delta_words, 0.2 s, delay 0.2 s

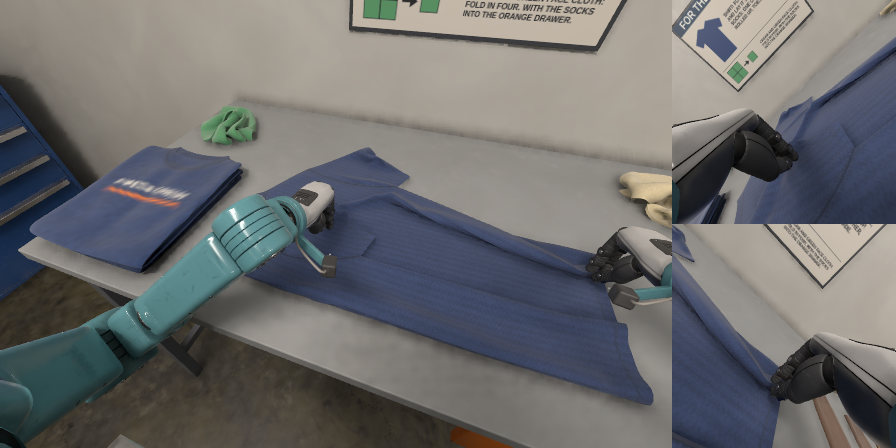R 431 390 276, 10 96 28, 33 -30 90, 0, tips 13 37 125, 22 50 125, 2 52 126. L -21 381 373, 13 93 35, -32 37 -87, 0, tips 11 -45 121, 23 -47 125, 3 -52 127. Base. Head 20 46. Camera 1249, 0 72 70, 100 0 0

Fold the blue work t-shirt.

R left 7 down 1 near 18 tipaway 0t508543476i496473485m503486491 Lt500500500i501498500m500501499 B518500500 E501500
